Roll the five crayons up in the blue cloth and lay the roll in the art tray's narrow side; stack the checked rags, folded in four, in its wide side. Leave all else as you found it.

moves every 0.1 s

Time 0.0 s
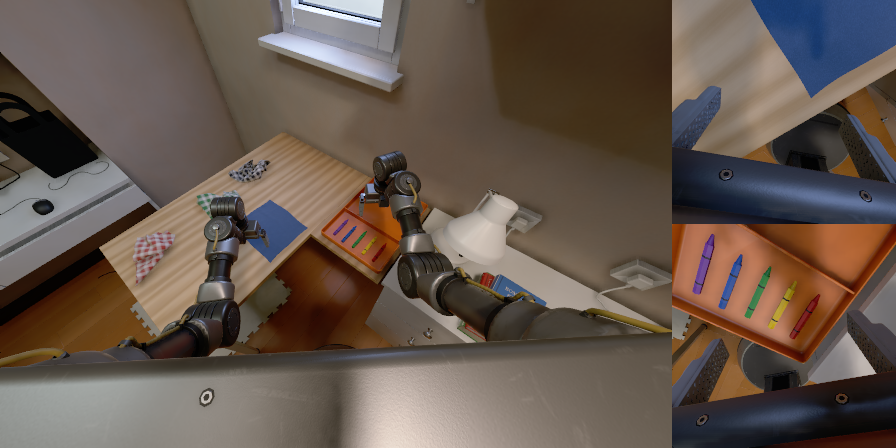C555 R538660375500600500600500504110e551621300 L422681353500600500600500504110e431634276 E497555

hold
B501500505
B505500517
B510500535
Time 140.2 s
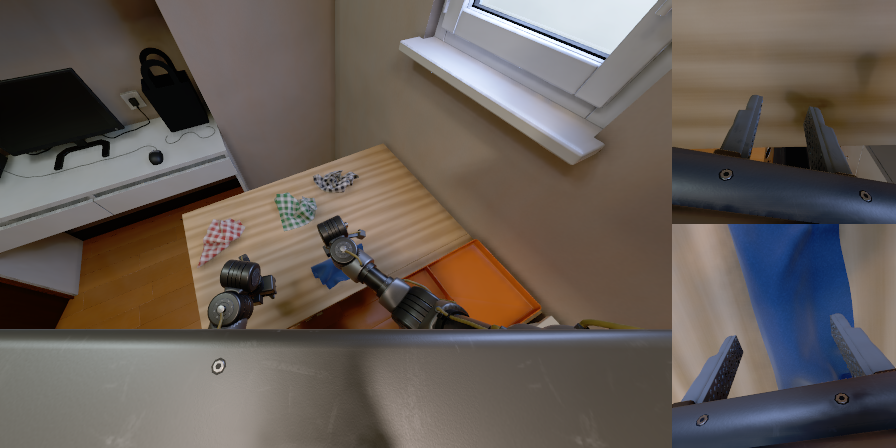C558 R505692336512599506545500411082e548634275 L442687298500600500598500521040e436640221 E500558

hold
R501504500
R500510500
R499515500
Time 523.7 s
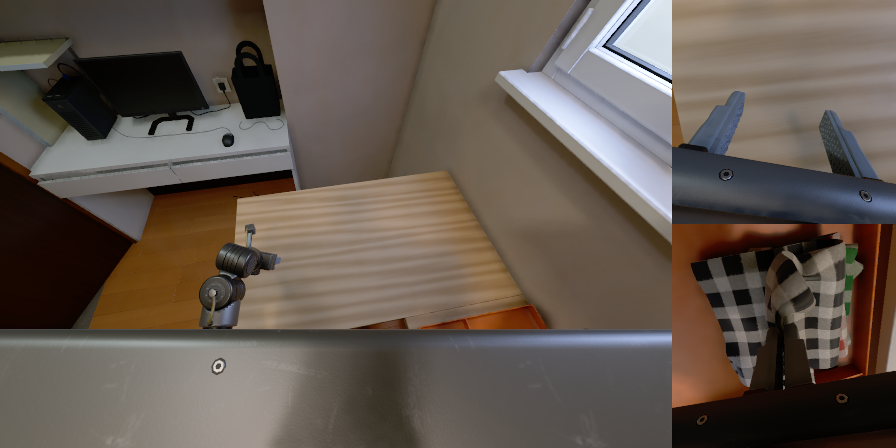C558 R646694244506597477525476406003e574640222 L442676328503591542598505482070e435642230 E500558

R496504500499494501500
R497504501499494501500
R498503500500495501500
R499502500500497501500
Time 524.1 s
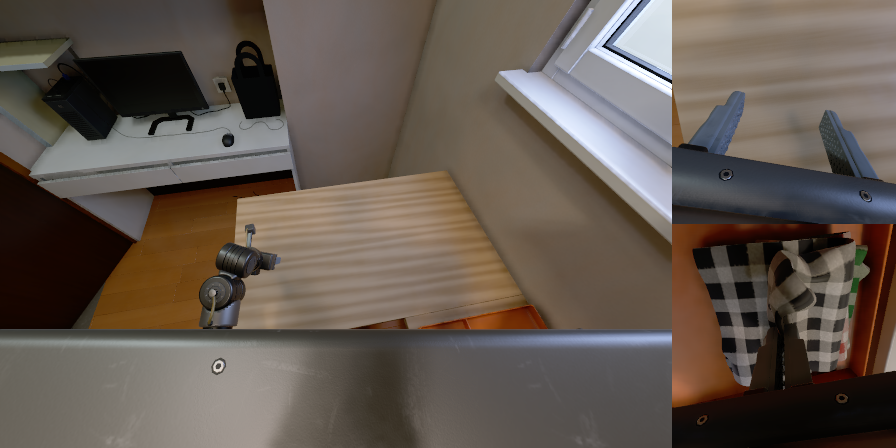C558 R645695244507597477532476408003e573640221 L442676328503591542598505482070e434642230 E500558

hold
R499500500500499500500
hold
R500500500
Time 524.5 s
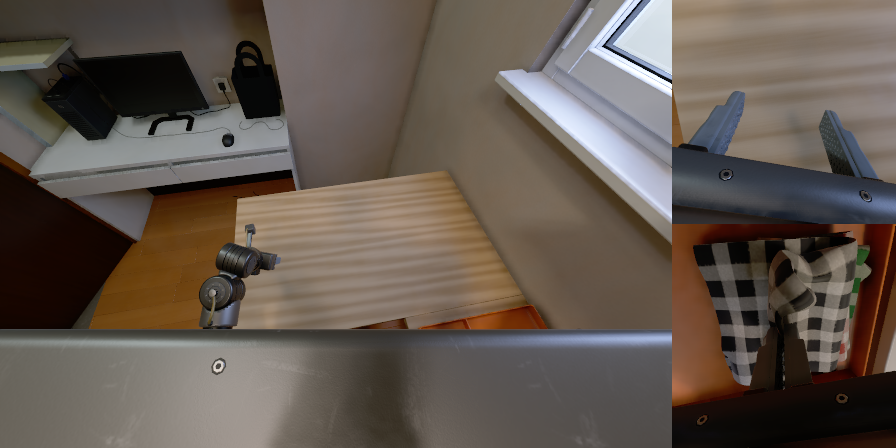C558 R645695244507597477533476409003e572640221 L442676328503591542598505482070e435642230 E500558

hold
hold
hold
R501500500
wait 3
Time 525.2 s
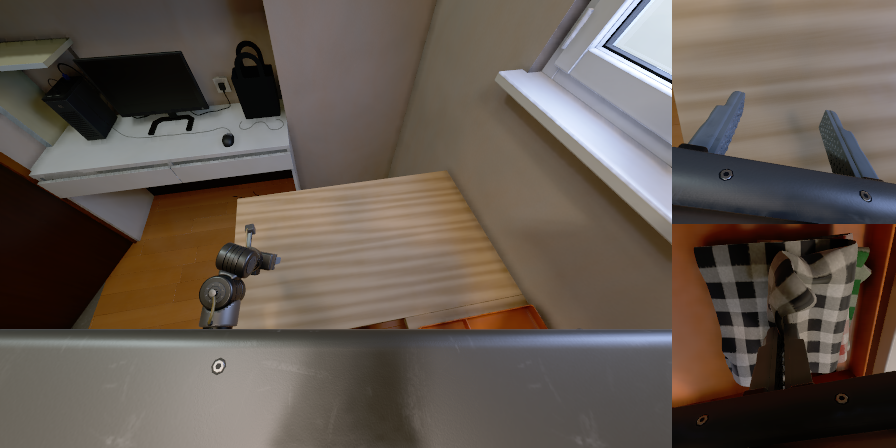C558 R645695244507597477533476409003e573640222 L442676328503591542598505482070e435642230 E500558

R499500501501501500510
R499500501502501501500
R499500502503502501500
R499500503503502501506
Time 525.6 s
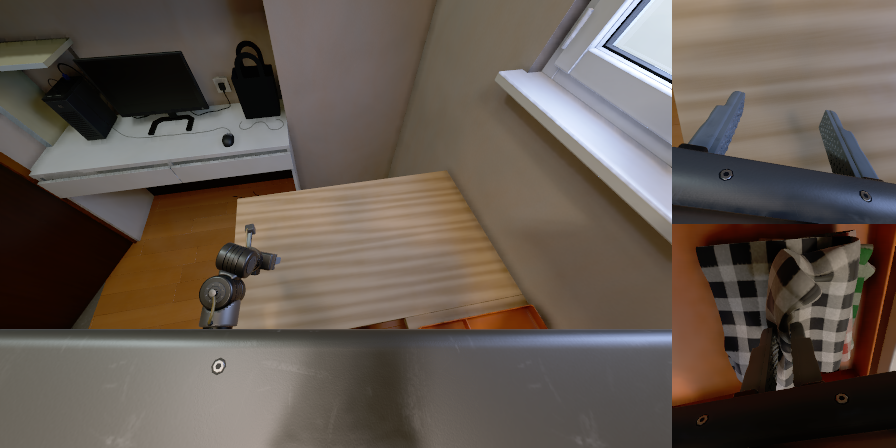C558 R645695245505598480531479407019e572641224 L442676328503591542598505482070e435642230 E500558

R499499504504503501500
R500499504504503501506
R499499504504503501500
R499500504504503501511
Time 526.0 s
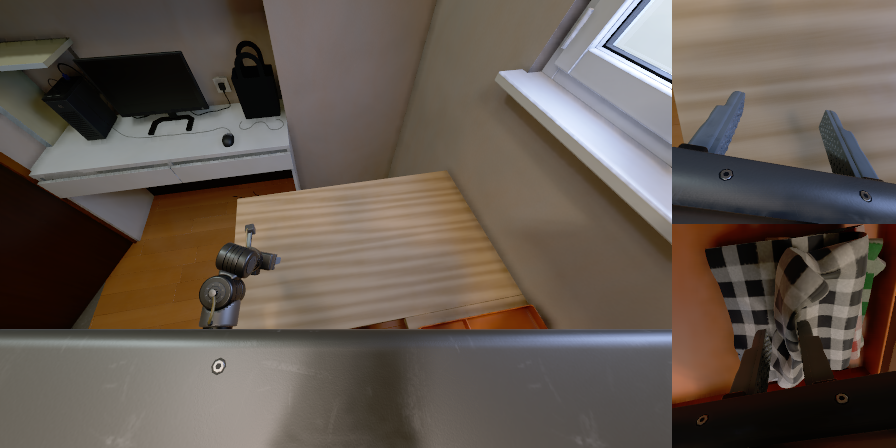C558 R645695246503599485528485405032e570641229 L442676328503591542598505482070e434642230 E500558

R499500505504502500500
R499500506504502500511
R499499507504502501500
R499499508504502501511
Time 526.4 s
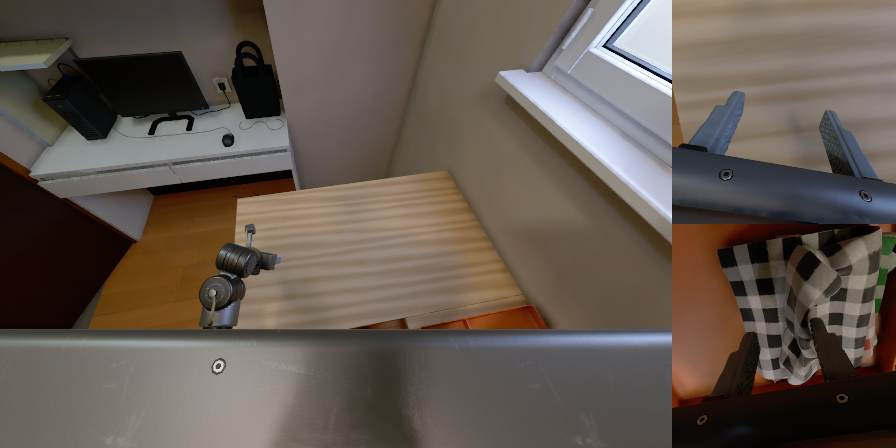C558 R644695249502600491525491404054e569642234 L442676328503591542598505482070e435642230 E500558

R498499508503502501500
R498499507503502501511
R499500506503502501500
R499500504503501500500
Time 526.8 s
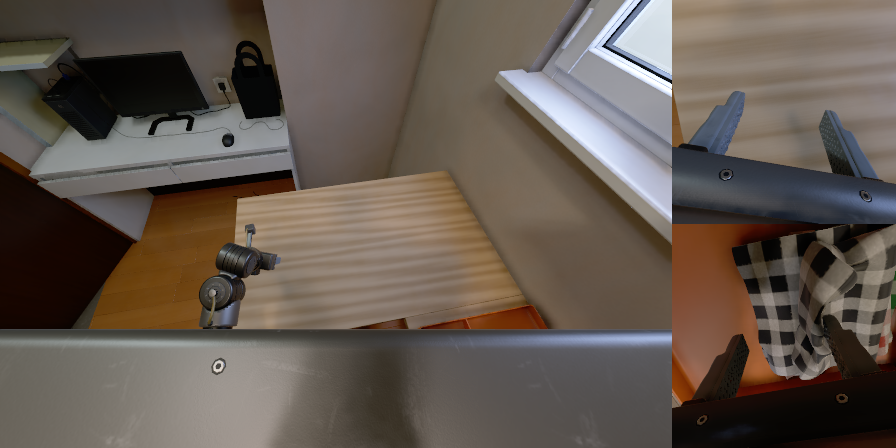C558 R644695251500600496522496403069e568642238 L442676328503591542598505482070e435642230 E500558

hold
R500500501501500500500
hold
hold
hold
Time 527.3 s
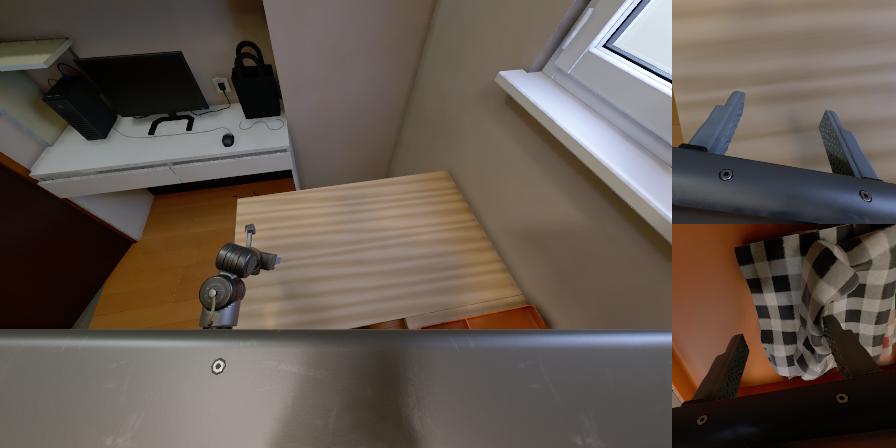C558 R644695252501600497522497403069e567642240 L442676328503591542598505482070e435642230 E500558

R500500495499500500500
R501500491498500500500
R501500488498500499500
R501501488498500499500
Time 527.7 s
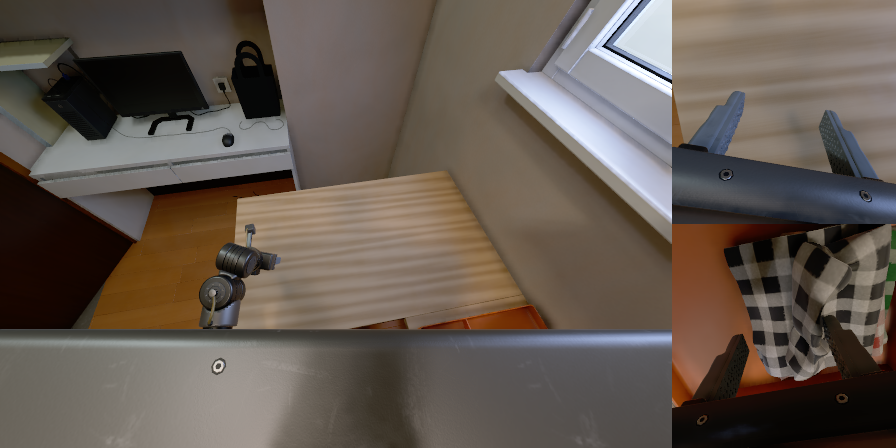C558 R644695249501600495522495403069e568642238 L442676328503591542598505482070e435642230 E500558

R501503490
R500505493
R500506496
R500506497
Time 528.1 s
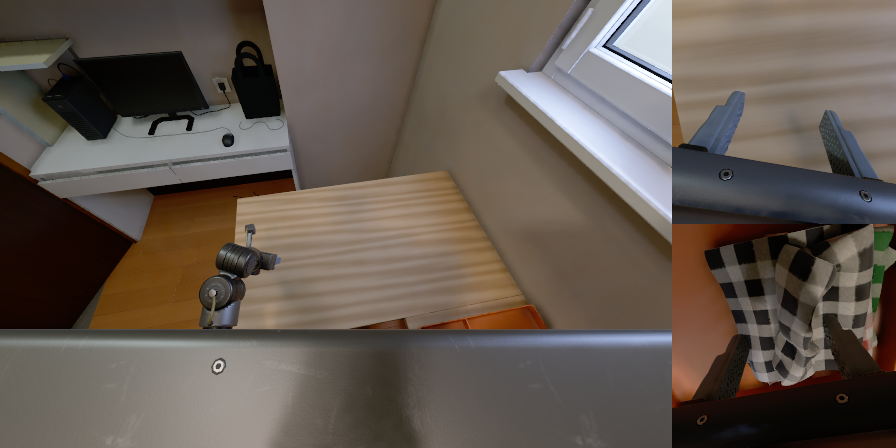C558 R644697246501600494522494403069e567642236 L442676328503591542598505482070e435642230 E500558

R500505498501500500500
R500504498
R499503502501500501500
R499502504501500501500
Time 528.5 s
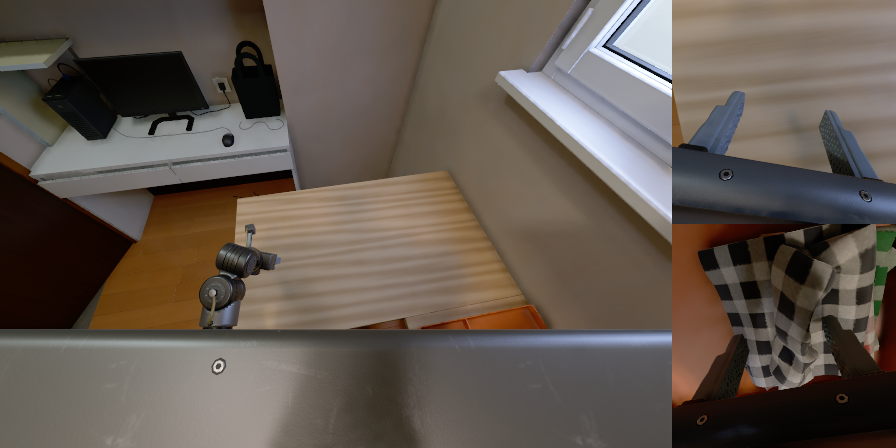C558 R644698245501600495522495403069e567642237 L442676328503591542598505482070e435642230 E500558

R498501508
R498500510501500500500
R497500512
R497500513
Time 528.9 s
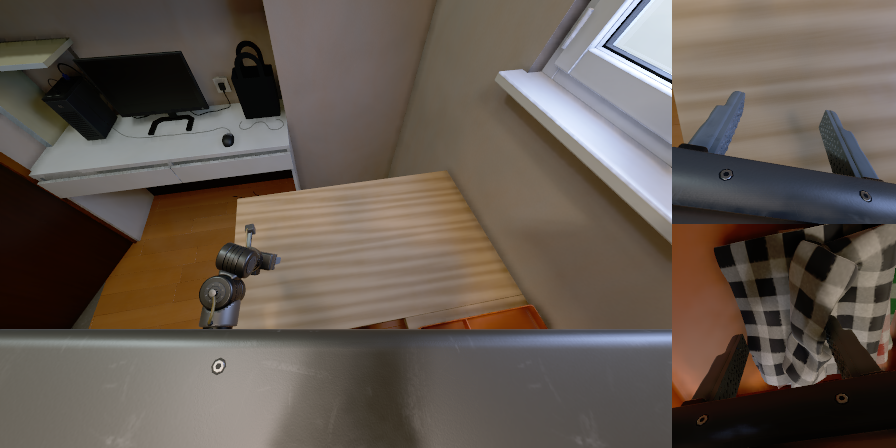C558 R644699248501600496522496403069e567642238 L442676328503591542598505482070e434642230 E500558

R498500512
R498500511
R498500511
R497500511
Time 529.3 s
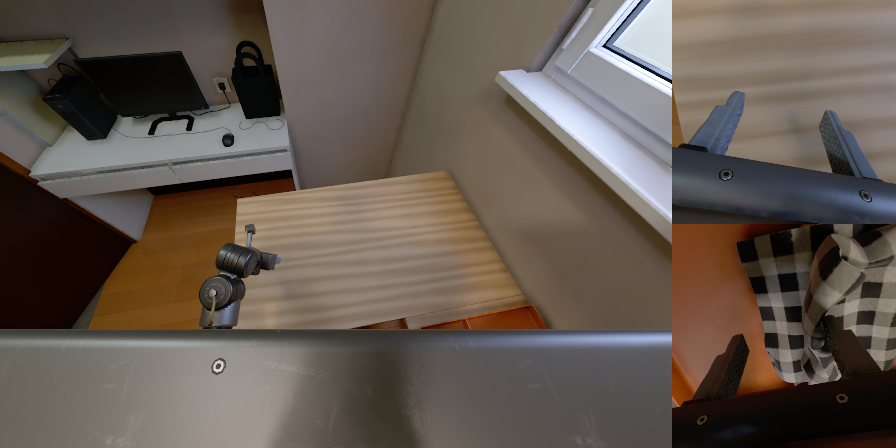C558 R642699254501600496522496403069e567642238 L442676328503591542598505482070e434642230 E500558

R498500511
R498500511
R498500512
R497500512
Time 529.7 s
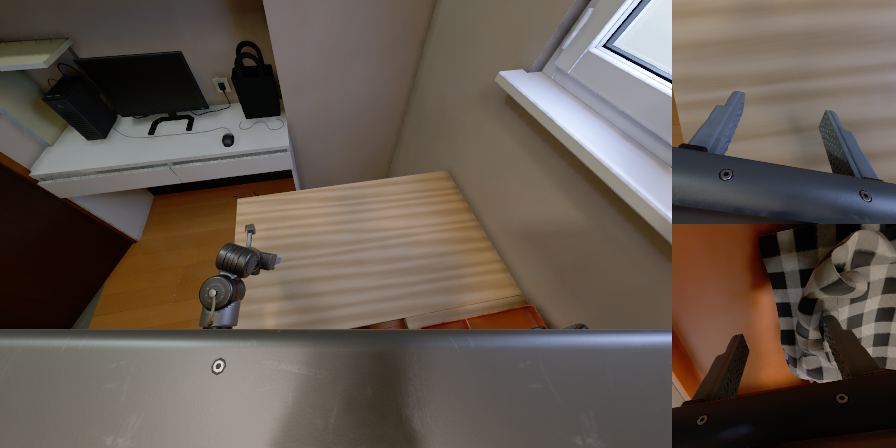C558 R642699258501600496522496403069e567642238 L442676328503591542598505482070e435642230 E500558

R497501513
R498502513
R498502512
R498502511
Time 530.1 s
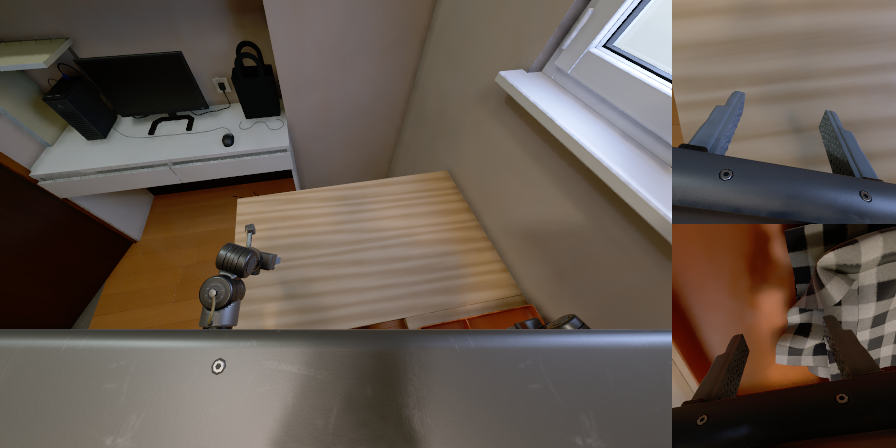C558 R641699263500600496522496403069e568642238 L442676328503591542598505482070e435642230 E500558

R499501508
R499501506
hold
hold
